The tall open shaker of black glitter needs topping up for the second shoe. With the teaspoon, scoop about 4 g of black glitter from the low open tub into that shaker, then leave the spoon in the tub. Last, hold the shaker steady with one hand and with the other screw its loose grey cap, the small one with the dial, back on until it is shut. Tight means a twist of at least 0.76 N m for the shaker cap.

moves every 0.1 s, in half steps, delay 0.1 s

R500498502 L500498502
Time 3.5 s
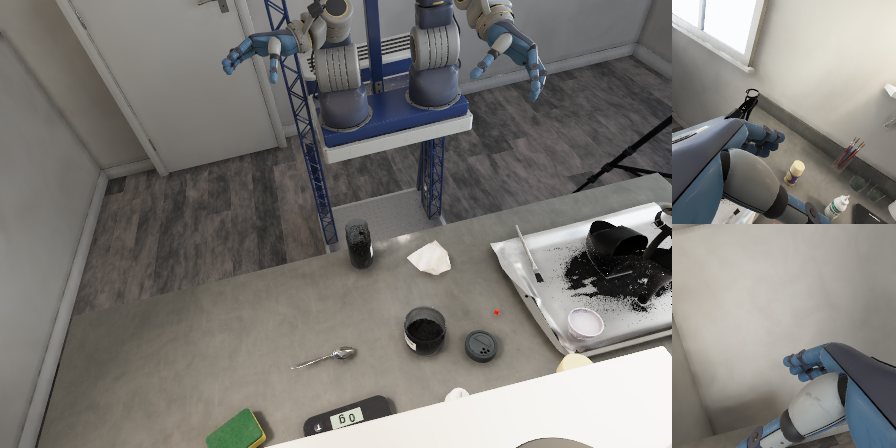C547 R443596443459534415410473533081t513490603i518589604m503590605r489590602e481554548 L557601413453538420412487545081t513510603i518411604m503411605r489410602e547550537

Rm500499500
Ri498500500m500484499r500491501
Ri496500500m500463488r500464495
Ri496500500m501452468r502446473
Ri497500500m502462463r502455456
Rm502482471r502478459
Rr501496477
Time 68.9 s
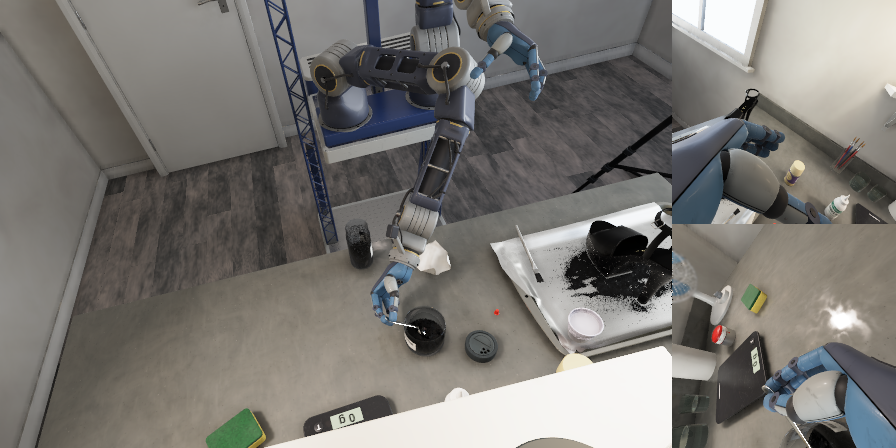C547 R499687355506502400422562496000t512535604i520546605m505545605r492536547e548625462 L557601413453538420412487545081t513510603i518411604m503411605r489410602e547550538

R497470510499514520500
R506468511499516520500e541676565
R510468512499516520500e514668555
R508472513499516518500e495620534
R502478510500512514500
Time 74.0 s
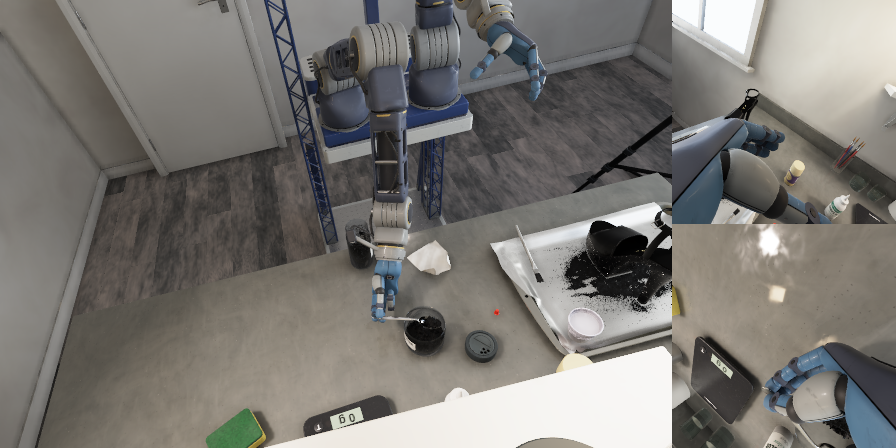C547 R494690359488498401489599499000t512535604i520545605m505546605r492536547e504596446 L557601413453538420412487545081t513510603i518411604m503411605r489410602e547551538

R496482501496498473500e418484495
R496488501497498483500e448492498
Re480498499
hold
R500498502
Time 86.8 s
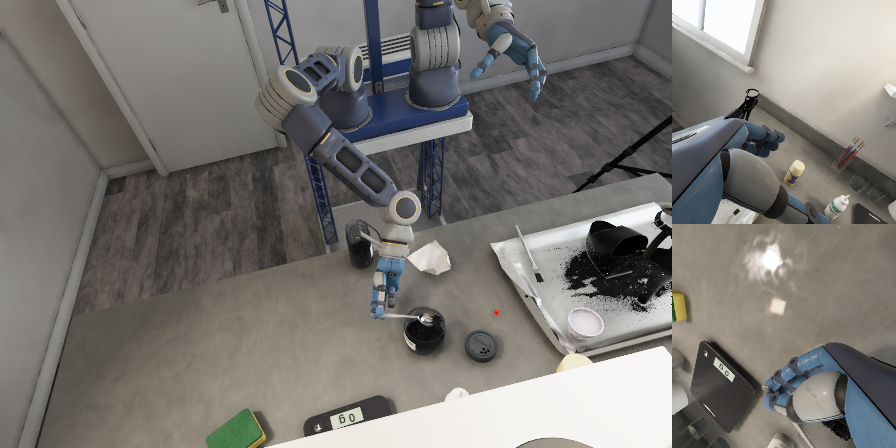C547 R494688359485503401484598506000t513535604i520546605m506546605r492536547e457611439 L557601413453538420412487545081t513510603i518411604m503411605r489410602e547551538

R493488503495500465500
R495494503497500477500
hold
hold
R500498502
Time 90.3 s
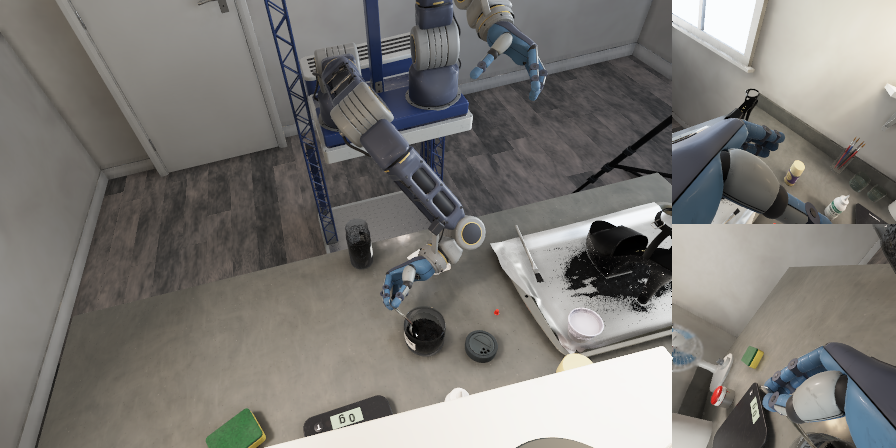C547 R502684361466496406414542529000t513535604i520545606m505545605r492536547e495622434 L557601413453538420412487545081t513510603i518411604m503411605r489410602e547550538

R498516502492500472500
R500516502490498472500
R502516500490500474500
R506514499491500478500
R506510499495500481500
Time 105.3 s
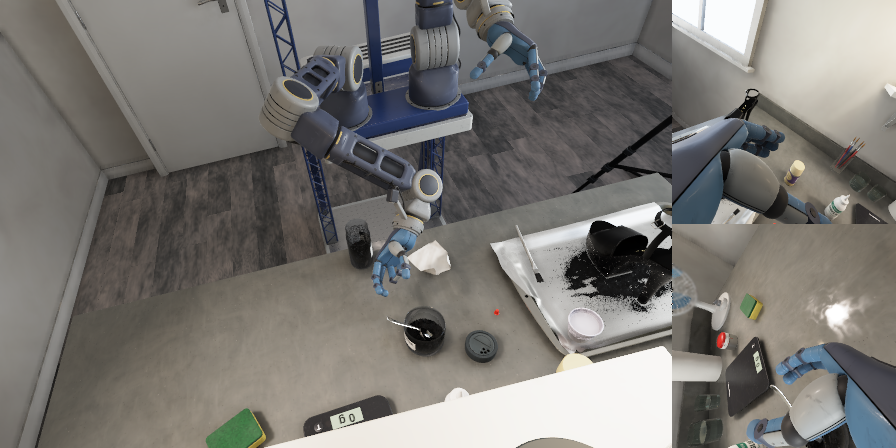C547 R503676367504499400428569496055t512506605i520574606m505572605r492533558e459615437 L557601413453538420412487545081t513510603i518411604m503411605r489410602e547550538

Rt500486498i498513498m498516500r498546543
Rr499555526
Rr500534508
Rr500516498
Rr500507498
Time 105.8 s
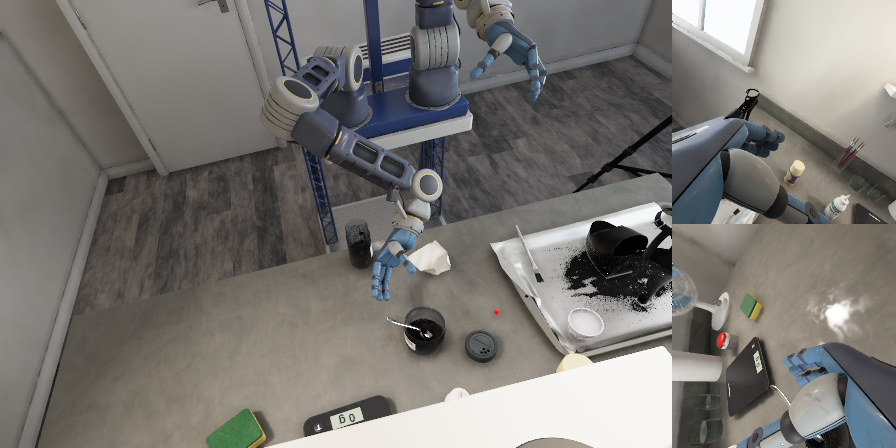C547 R503676367504499400428569496081t512490603i518589604m503589606r490584604e458615437 L557601413453538420412487545081t513510603i518411604m503411605r489410602e547550538

hold
hold
hold
hold
hold
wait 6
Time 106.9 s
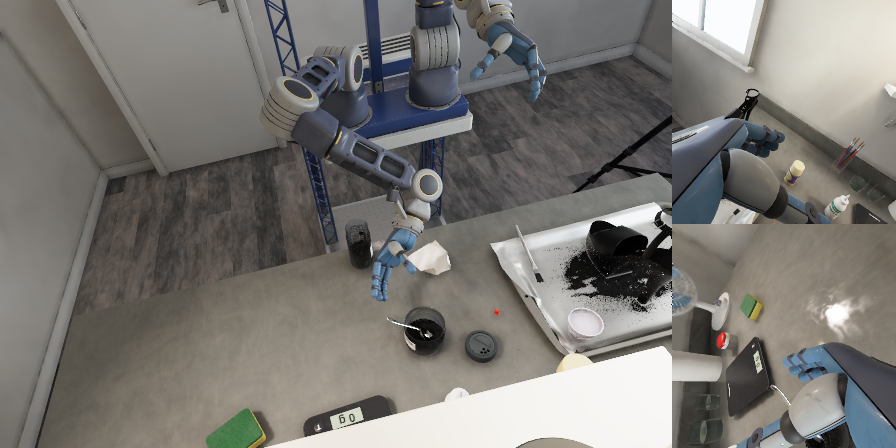C547 R503676367504499400428569496081t512490603i518589604m503589606r490590602e458615437 L557601413453538420412487545081t513510603i518411604m503411605r489410602e547550538

hold
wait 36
R506492499511496510500t500505501i500495501m500495499r500495500 Lt500497501i500502501m500501500r500505500
R511486496521492521500 Lt500485503i500508502m500505500
R517482493528488531500m500496500e519472505 Lt500496501i500502501m500501500
R520482491535486536500t500505501i500497500m500500501e521472505 Lt500482503i500511503m500507501
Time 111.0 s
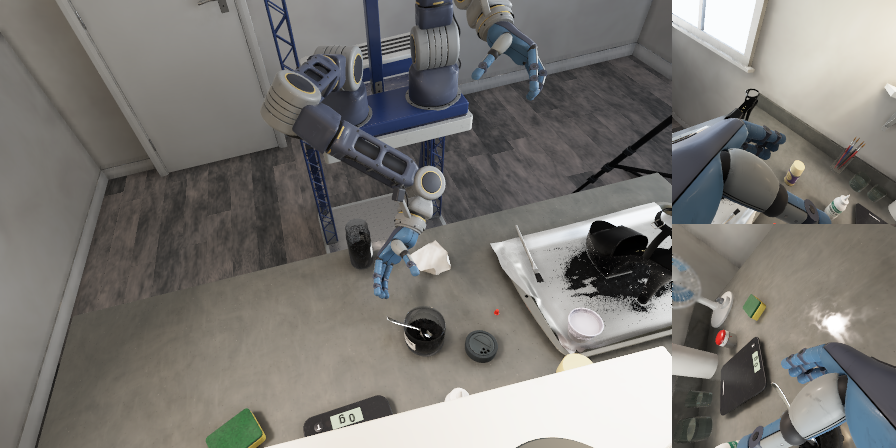C547 R505674366509513401419558501078t512494604i518584605m503585605r490585602e461611438 L557601413453538420412487545074t513501606i518416606m503414605r490415602e547551538

R524480488541478537500t500501500i500499500m500499500 Lt500505499i500499500m500502500
R528480486545472537500 L500500502t500505499
R531486483547464538500i500501500 L500518500507498497500
R535490481547456538500t500499500 L499540496511498492500i500498499
R538494479547448536500e508490503 L497558493516498488500
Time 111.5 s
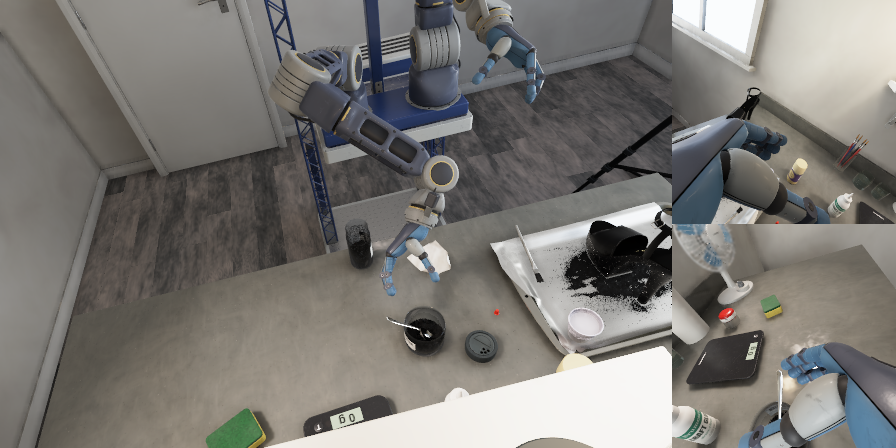C547 R512672363521551417405530495076t513496604i518583605m503584605r490585602e466604440 L557604413454541421411487544077t513505605i518416606m503416605r489415602e546551537

R542498480545440533500 L493568493518498487500
R542504480542432531500 L491578491520498489500
R544510478538428530500 L485588490520502491500
R546516479534424529500e504530486 L479596489519506493500
R546520479528418529500 L471600490517510495500
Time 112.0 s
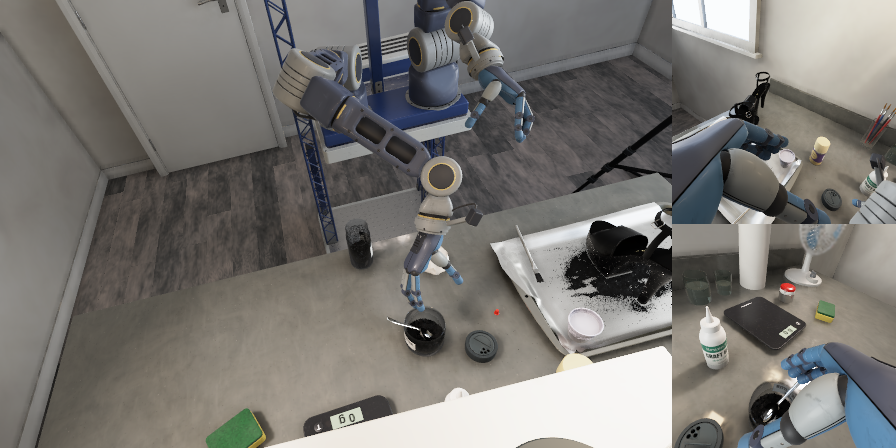C547 R524675358536585462416513448076t512495605i518583605m503584605r490585602e469603440 L554625410459558430410488542076t512506605i518419607m503416605r489415602e548551524

R542524480520416529500 L465602489514516500500e539520417
R541528482514416530500 L457604487510520503500e552528411
R541532484508418529500 L453602489505524509500
R537532485502422529500 L441600491498532512500
R532530487495428530500 L434596492494536515500
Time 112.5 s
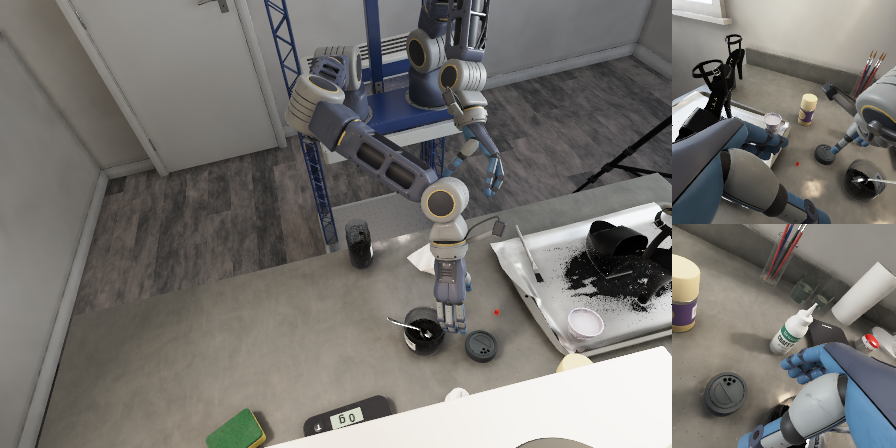C547 R535683354524597500472507404076t512495605i518583605m503584605r490585602e472614435 L543654406446563444419482556076t512506605i518419607m503416605r489415602e559557501

R528528490491434529500 L430592493489540519500
R522524491492446525500 L426586497484546522500
R517520493493458521500 L423578502480548523500
R510512498494476511500 L424568507476550523500
R504504503497490504500 L427560511472550522500
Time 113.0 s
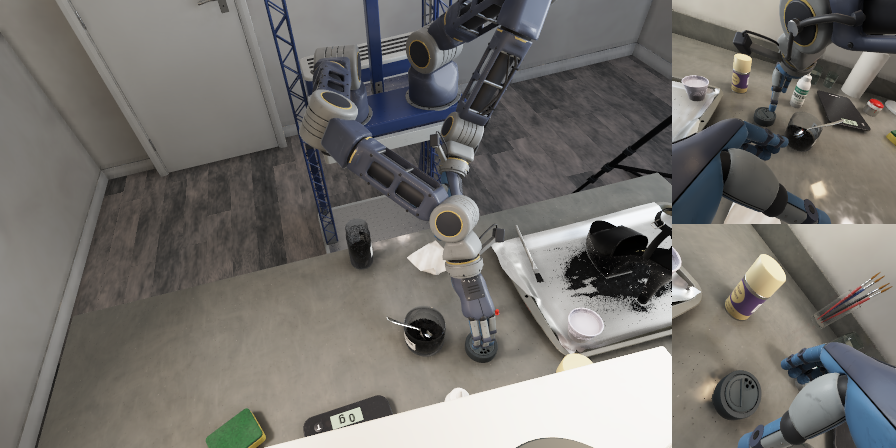C547 R541690351501600501521501402076t512495605i518583605m503584605r490585602e478622433 L522677406418544465452479585076t512506605i518419607m503416605r489415602e585584475

L435552514472548522500
R500496502 L441546517475544520500
L451538519475538516500
L461530516480532511500
L478516511489518506500
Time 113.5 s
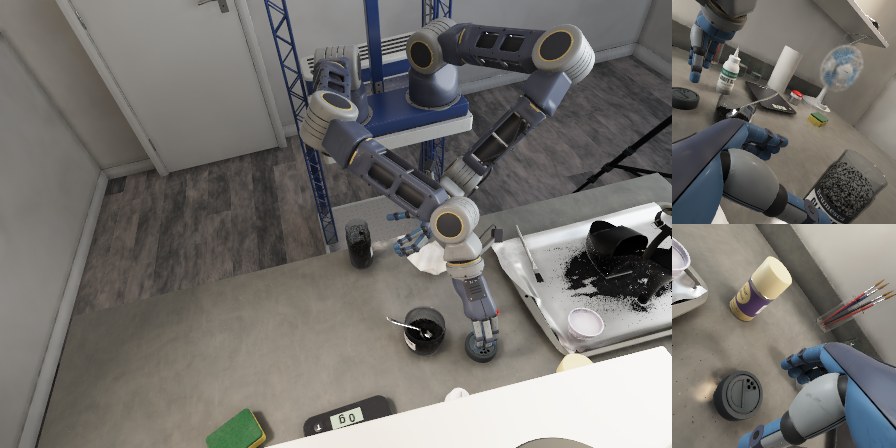C547 R541690351500600500523500403076t512495605i518583605m503584605r490585602e478623432 L505689410403522495495498600077t512506605i518418606m503416605r489415602e604628465

L493506505496506501500
hold
hold
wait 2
L499496504
hold
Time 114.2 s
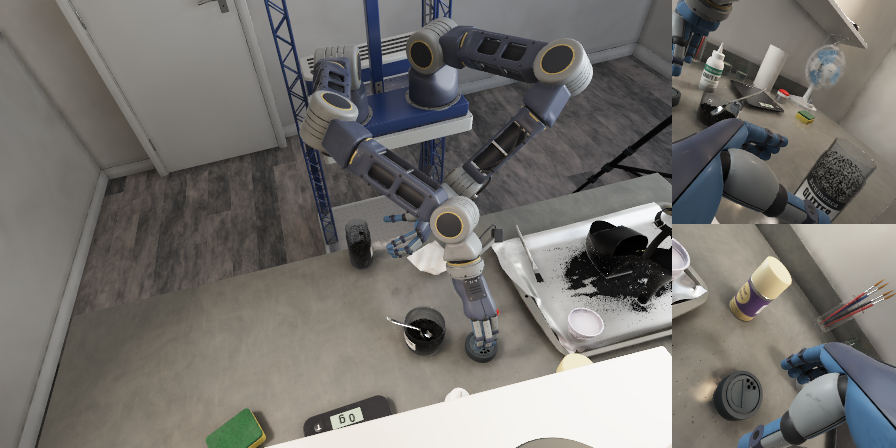C547 R541690351500600500523500403076t512495605i518583605m503584605r490585602e478623432 L504690411402521497497500600077t512506605i518418606m503416605r489415602e605630465

hold
hold
R507520495 L471504502
R512542490 L443510499
R512550490 L435512500
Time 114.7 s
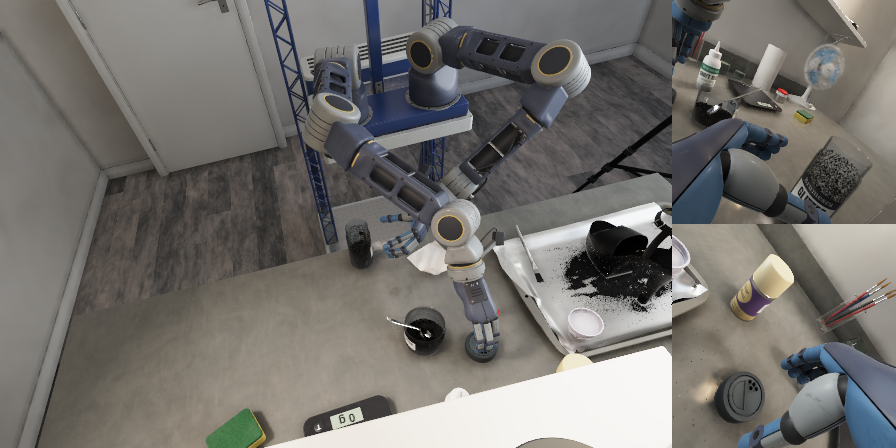C547 R542695349500600500523500403076t512495605i518583605m503584605r490585602e480626432 L498691411402521498497500600077t512506605i518418606m503416605r489415602e600631462

R507542491 L441510501
R505536495 L449510500
R502528500 L453508501
R502526502 L457508502
R500524502 L457506502
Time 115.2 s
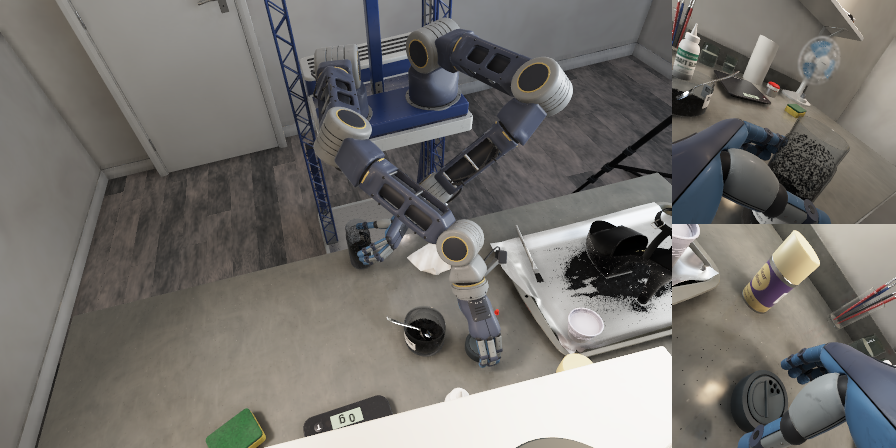C547 R544704348500600500523500403076t512495605i518583605m503584605r490585602e484632431 L486693410402521498498500600077t512506605i518417606m503416605r489415602e591634456

R500520502 L465506501
R498512502 L475504502
L488500502
R500500502 L495498503i500498499
Li500498499
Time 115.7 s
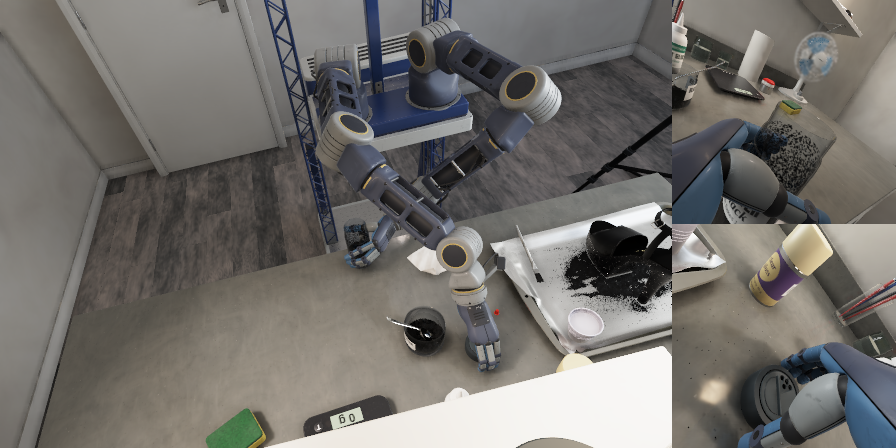C547 R544708348500600500523500403076t512495605i518583605m503584605r490585602e484635431 L479695410402521497497500600077t512506605i518417606m503416605r489415602e585635452

hold
hold
Rt500505500i500495500m500494500r500494500 Lt500495500i500494498m500505500r500505500
hold
Ri500495500r500494500 Lm500505500r500505500
Rt500504500i500495500m500495500r500494500 Lt500496500i500496499m500505500r500505500
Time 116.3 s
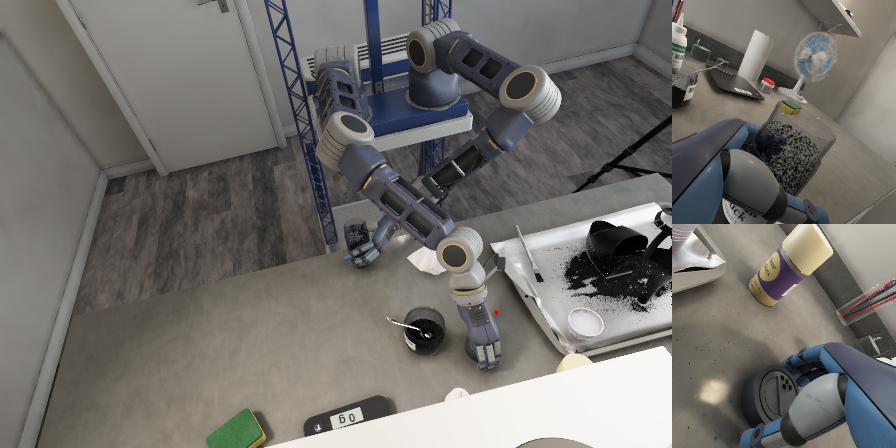C547 R544708348500600500523500403066t513500605i518578605m503578605r490579602e485635431 L479695410402521497497500600071t513502605i517415606m503420605r490420602e585635452

Rt500504500i500495500m500495500r500494500 Lt500496500m500505500r500505500
Rt500505500i500495500m500495500r500494500 Lt500496500m500505500r500505500
Rt500504500i500495500m500495500r500494500 Lt500496500m500505500r500505500
Rt500499500i500499500m500495500r500495500 Lt500496500m500505500r500505500
Rt500509500i500495500m500498500 Lt500496500m500505500r500505500
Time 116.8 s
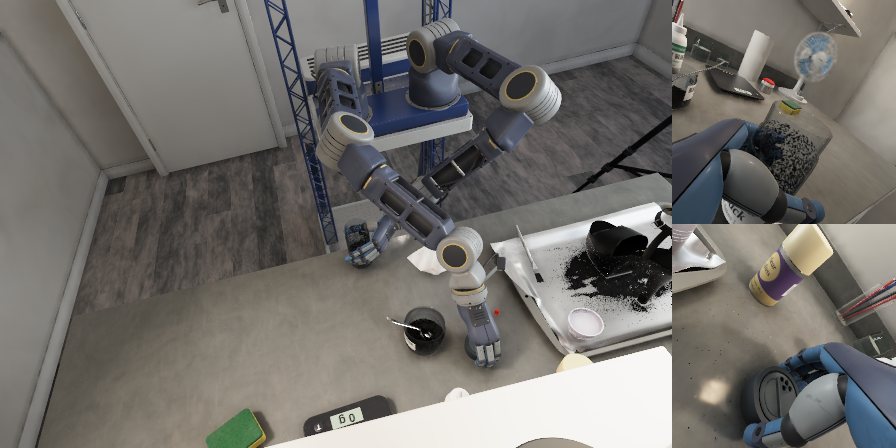C547 R544708348500600500523500403058t513502604i518573605m503573605r490570602e485635431 L479695410402521497497500600064t513496605i518412605m504427605r490427602e585635452

Rt501525498i500488500m500495500 Lt500496500m500505500r500505500
Rt502539493i499480498m500492499 Lt500496500m500505500r500505500
Rt503538492i499479497m500489498 Lt500496500m500505500r500505500
Rt503537491i499476496m500486497r500497500 Lt500496500m500505500r500505500
Rr500494500 Lm500505500r500505500
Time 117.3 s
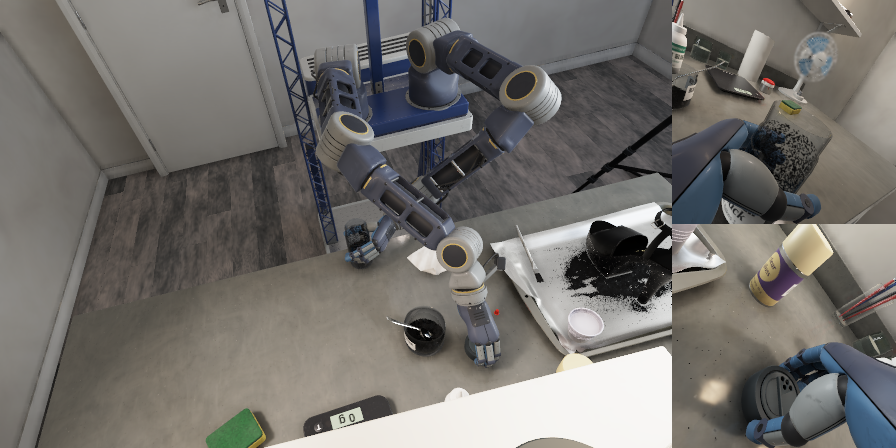C547 R544708348500600500523500403054t513507605i518573605m503574605r490569602e485635431 L479695410402521497497500600055t513491605i518412605m504434605r490434602e585635452

Lt500496500m500505500r500505500
Lt500501500m500505500r500499500
Lm500505500r500499500
Lm500505500
Lm500505500
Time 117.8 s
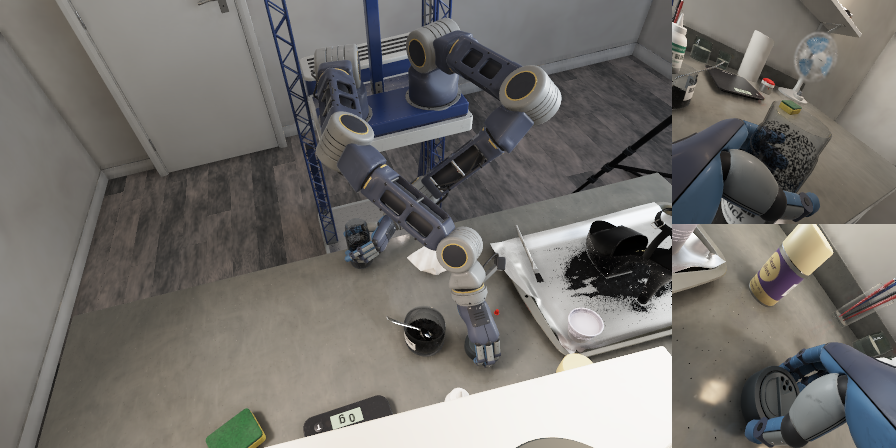C547 R544708348500600500523500403054t513506605i518572605m503573605r489567602e485635431 L479695410402521497497500600051t513491605i518412605m504441606r490435602e585635452

Lt501491499i500505502m500502499r500497500
Lt502476495i500514503m500505497
Lt503464490i499521504m500509496
Lt502469490i499519502m500511495r500502500
Rt501538491m501487498r500495499 Lt502472491i499519501m500515495r500505499
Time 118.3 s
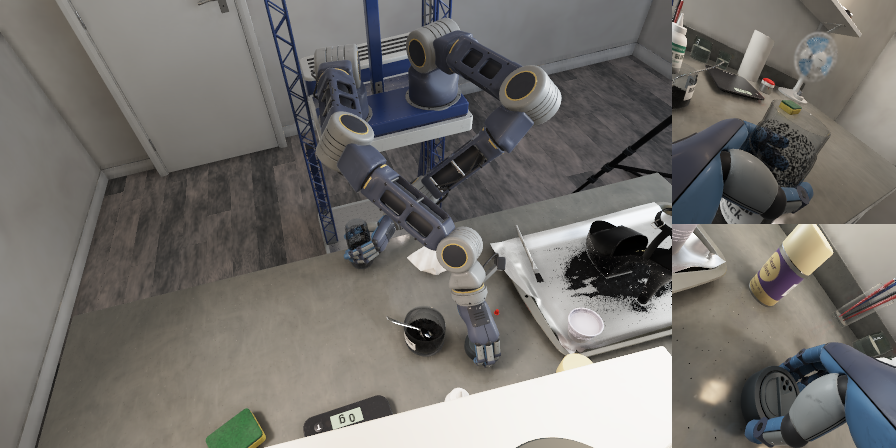C547 R544708348500600500523500403054t513506605i518572605m503573605r489567602e485635431 L479695410402521497497500600037t513481603i517419607m504444605r489432602e585635452

Li500520500
Li500518500m500512496r500505499
Lt503469491i500515500r500504500
Lt503471491i500506500m501513495r500505500
hold
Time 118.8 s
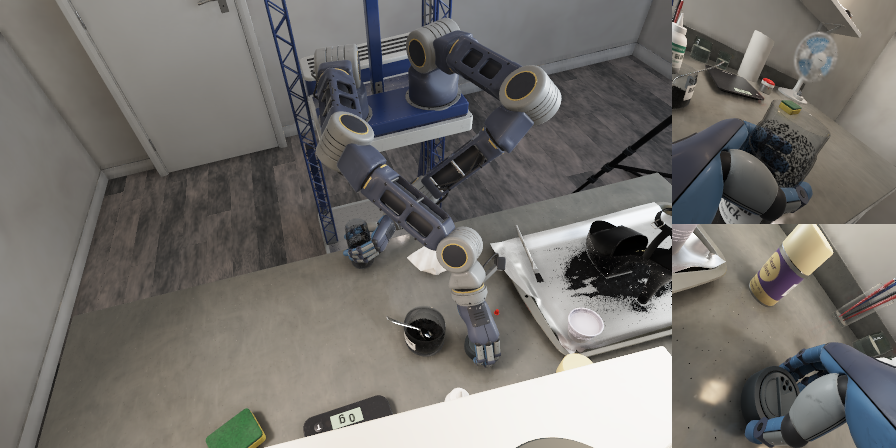C547 R544708348500600500523500403054t513506605i518572605m503573605r489567602e485635431 L479695410402521497497500600030t513480602i517430607m503445605r489437602e585636452

Lt502472491r500502500
hold
hold
hold
hold
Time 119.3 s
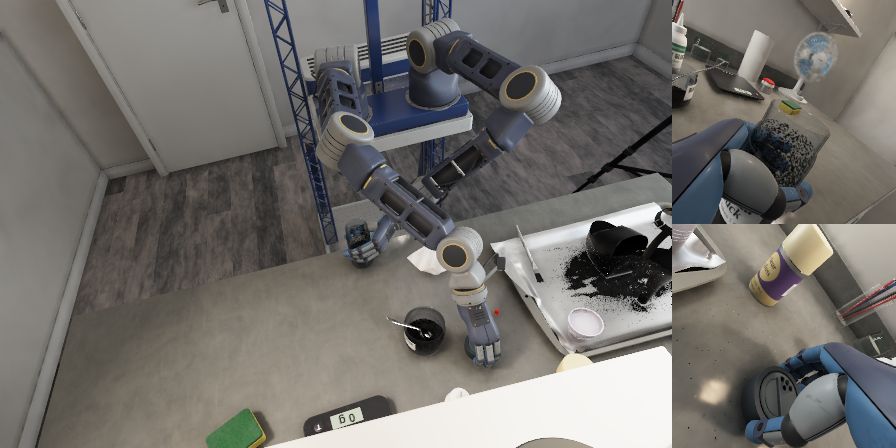C547 R544708348500600500523500403054t513506605i518572605m503573605r489567602e485635431 L479695410402521497497500600031t513480602i517428607m504445605r489437602e585636452

hold
Rt500538491m501487498r501496500
R499494504
R499486504 Lt501473491
R498468502
R497446504498500500500e488472502
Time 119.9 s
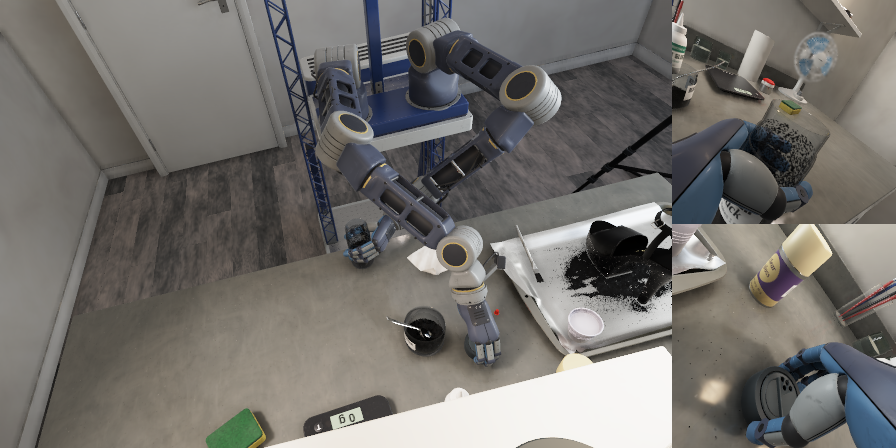C547 R544707348500600500523500403054t512506605i518572605m503573605r489567602e484634431 L479695410402521497497500600031t513480602i517428607m504445605r489437602e585636452

R492426511498498500500e473460504
R480414525 Lt500474492
R466408539500496500500
R454412552
R446422561500496500500
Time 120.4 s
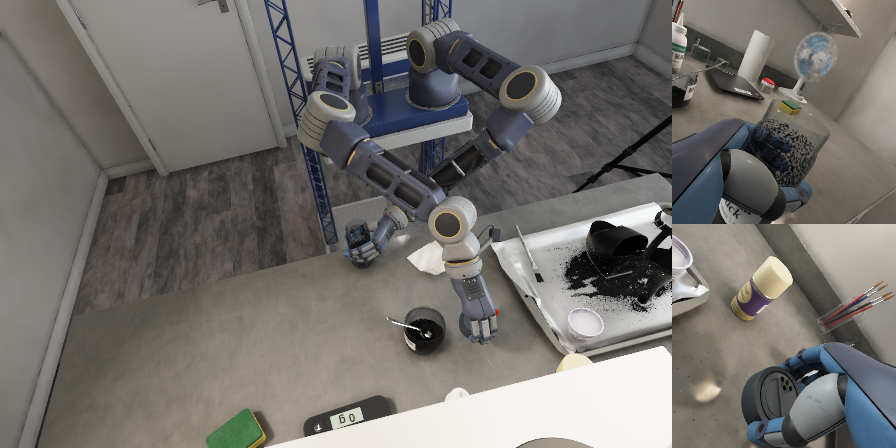C547 R540688352500600499524499403054t511506605i518572605m503573605r490567602e475620433 L479695410402521498497500600031t513480602i517428607m504445605r489437602e585635452

R439432569502496500500
R432444575502494500500e418432548
R427458580502494500500e415442554
R424468583500494500500t503538491e418446560
R424476585500494500500e421450567
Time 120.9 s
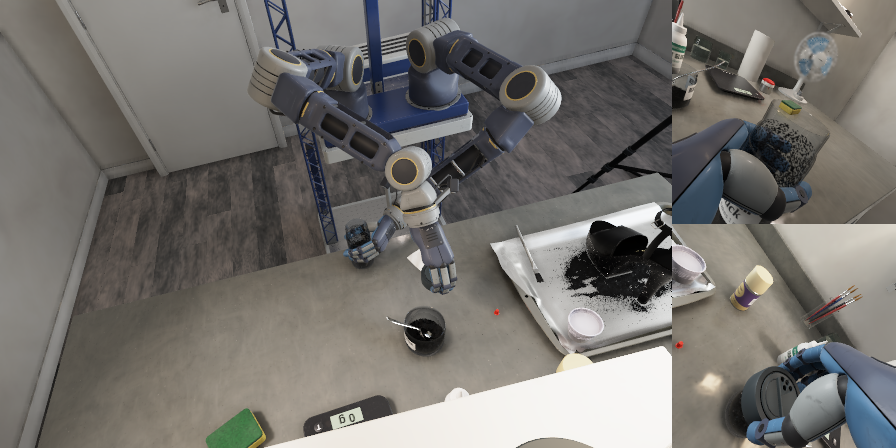C547 R523672371500600499529499404054t511506605i518572605m503573605r490567602e453600445 L479695410402521498497500600031t513480602i517428607m504445605r489437602e585635452

R424484587502494500500e427456570
R424490585502494500500e430462572
R425494582500494500500e436468573
R429498578500494500500e444474574
R436502573502494500500e451478569
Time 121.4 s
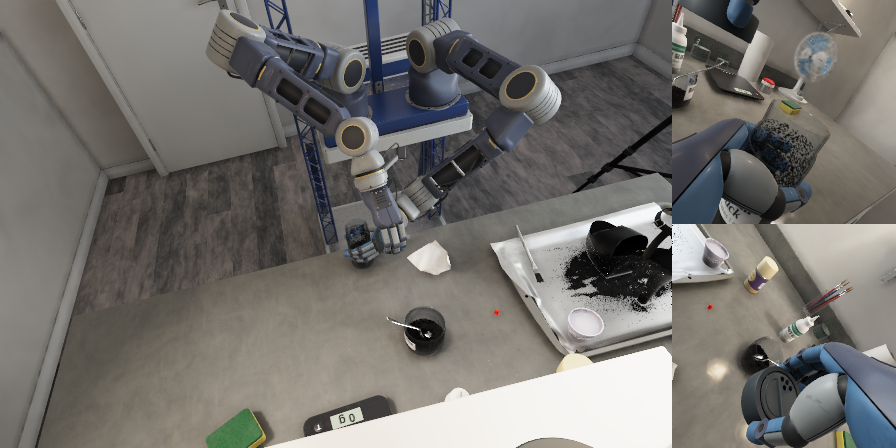C547 R502668393500600499534499406054t512506605i518572605m503573605r490567602e433588464 L479695410402521498497500600031t513480602i517428607m504445605r489437602e585635452

R444506564e458486560 Lt500475493r501503499
R451512553502496498500
R461518545
R473516532500498500500
R487508518 Lr500504499
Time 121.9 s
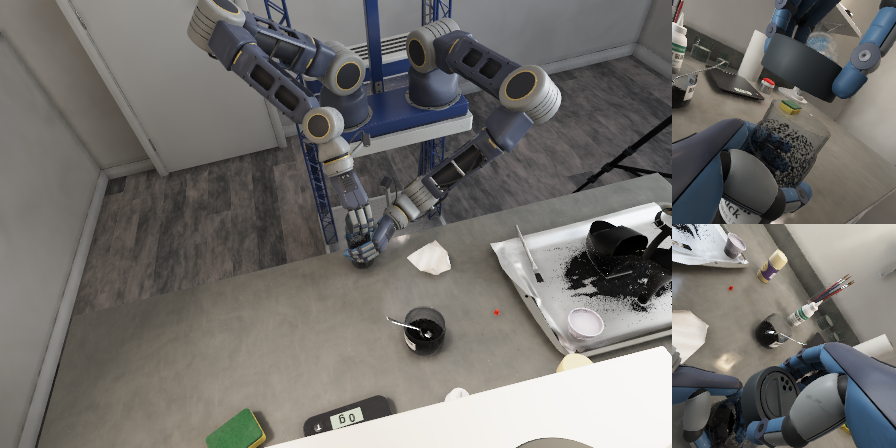C547 R487671408500600500537500407054t512506605i518572605m503573605r490567602e422585480 L479695410402521497497500600031t512480603i517428607m504445605r490437602e585635452

hold
Rt504538491i498477496
hold
R500502502
R500508502
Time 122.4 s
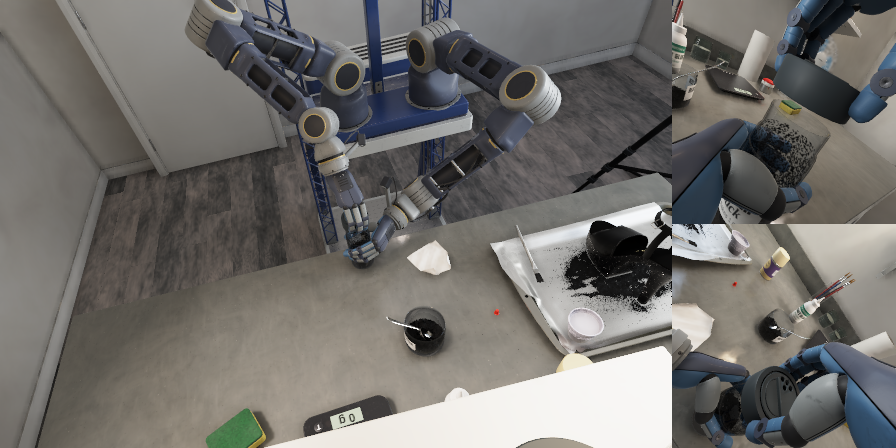C547 R486672410500600500538500407054t513506605i517572605m503573605r490567602e421585481 L479695410402521497497500600031t512480603i517428607m504445605r490437602e585635452

R500514502
R500514502
R502512502
R502512502
R500512502t501538491r501495499e491518491
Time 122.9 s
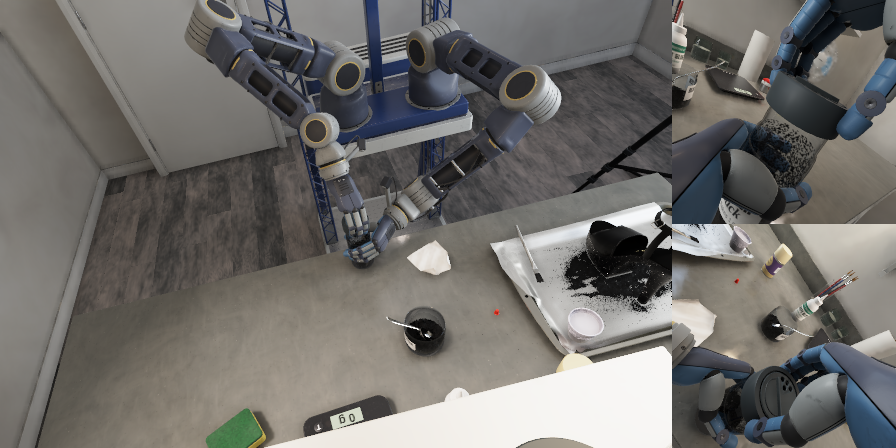C547 R486676410500600500538500407054t514506605i517572605m503572605r489567602e420588479 L479695410402521497497500600031t512480603i517428607m504445605r490437602e585635452

R498514502e489520490
R496518501
R495520503t502539491i500478497m501488498r500495500
R495520503
hold
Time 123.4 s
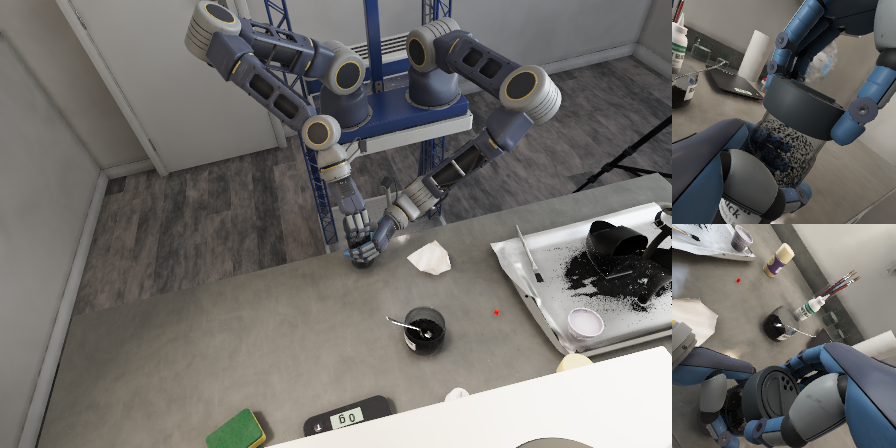C547 R486677410500600500538500407054t514505605i517572605m503572605r490566602e420589478 L479695410402521497497500600031t512480603i517428607m504445605r490437602e585636452

Rr500497500
R495516503
hold
R495512503 Lt502474493m500512495
R495506505
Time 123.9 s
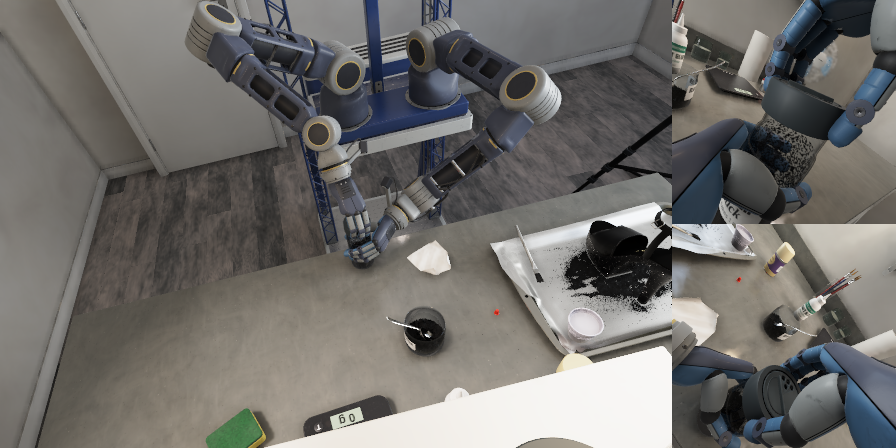C547 R486677410500600500538500407054t514505605i517572605m503572605r489566602e420589478 L479695410402521497497500600031t512480603i517428607m504445605r490437602e585636452

R495502505498500500500
hold
R497504506
R497504508
R497506506
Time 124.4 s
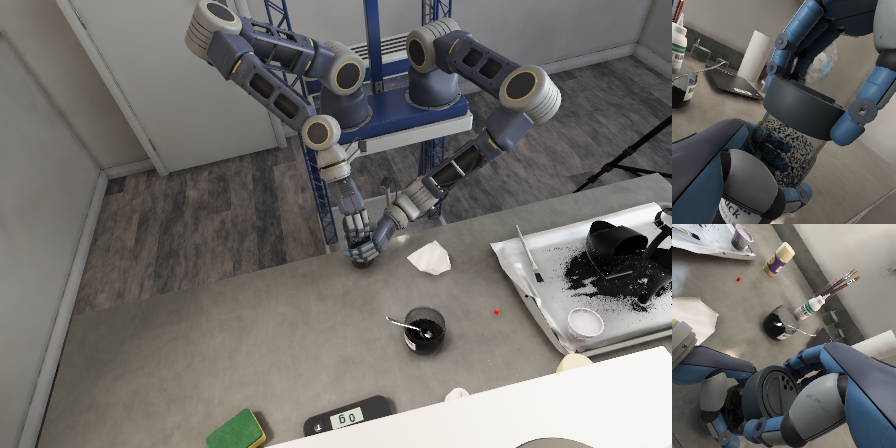C547 R486677410500600500538500407054t514506605i517572605m503572605r489566602e420589479 L479695411402521497497500600031t512481603i517428607m503445605r490437602e585636452

L500500500
R497508504
hold
hold
R497502504502500500500
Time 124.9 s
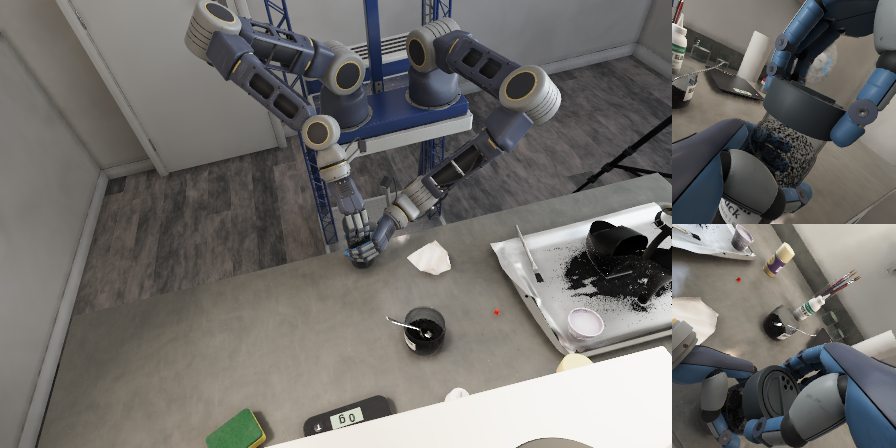C547 R486677410500600500538500407054t514506605i517572605m503572605r489566602e420589478 L479695411402521497497500600031t512481603i517428607m503445605r490437602e585636452

R498498502504498503500
R500494502
R499494504502500500500
R499496504502500500500
R499498504
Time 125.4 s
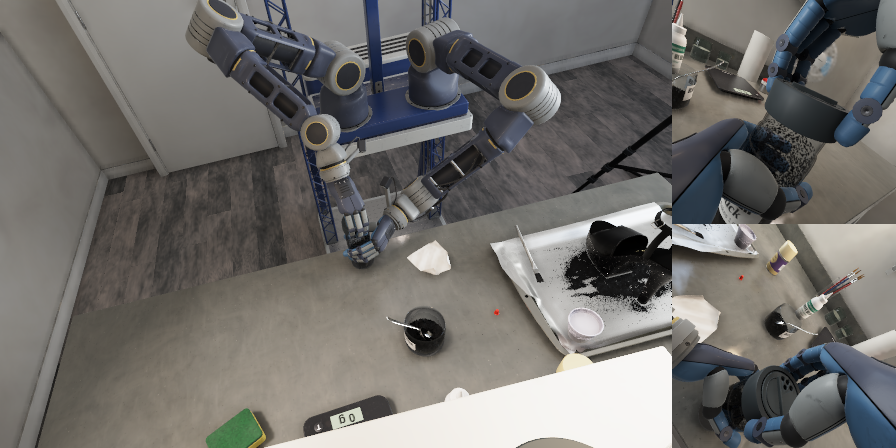C547 R485677411498600502539503408054t514506605i518572605m503572605r489566602e422587479 L479695410402521497497500600031t513480603i517428607m503445605r490437602e585636452

hold
R499500506498500500500
R499502506494500497500
R499504504492500497500
R499504504492500497500
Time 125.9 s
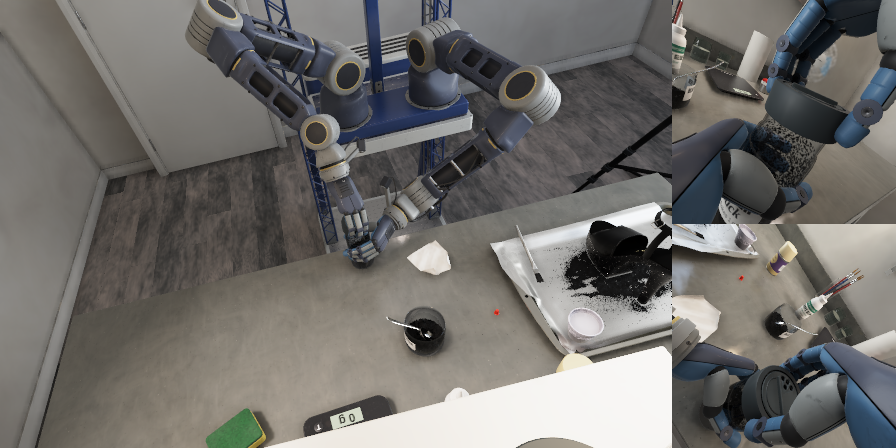C547 R485677411499600501539501408054t514506605i518572605m503573605r489566602e421587479 L479695411402521497497500600031t513481603i517428607m503445605r490437602e585635452

R499502504492500497500
R500502502492500497500
R502500500494500497500
hold
R500498502
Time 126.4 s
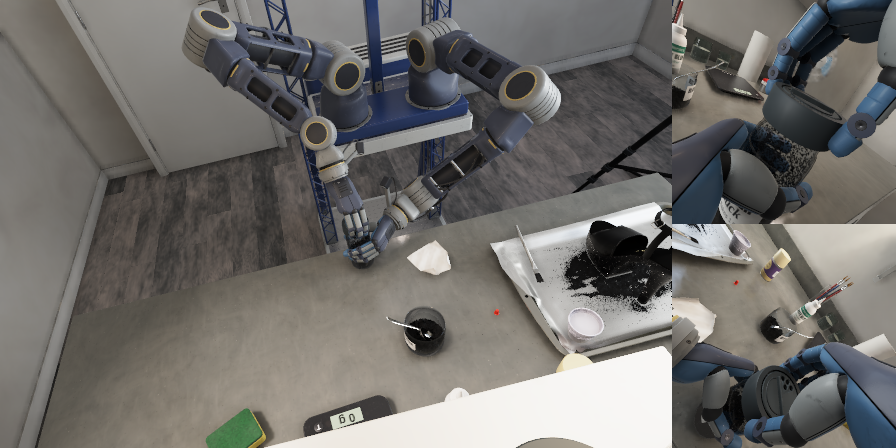C547 R485678411502600494539494408054t514506605i518572605m503572605r489566602e416593480 L479695410402521497497500600031t513480603i517428607m503445605r490437602e585636452

hold
hold
R500502502
R500504502
R500506502502500500500
R500506502
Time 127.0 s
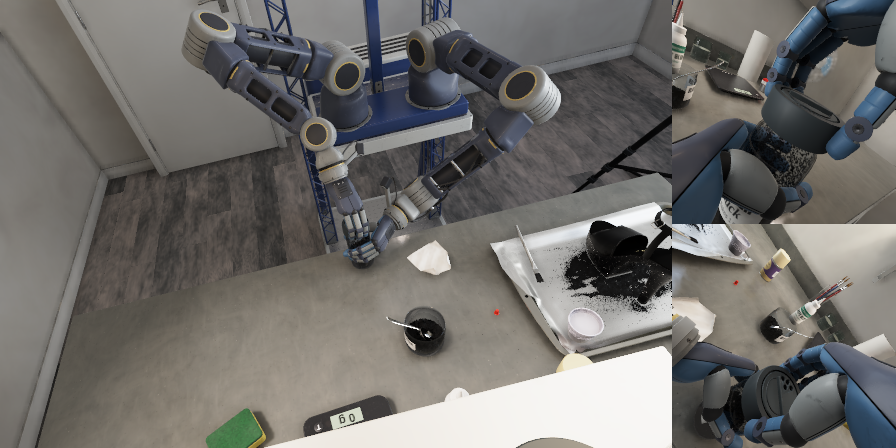C547 R485679411502600494539494408054t514506605i518572605m503572605r489566602e416593479 L479695410402521497497500600031t513480603i517428607m503445605r490437602e585636452

hold
R502500502
hold
hold
R500500502500544502500e500524476
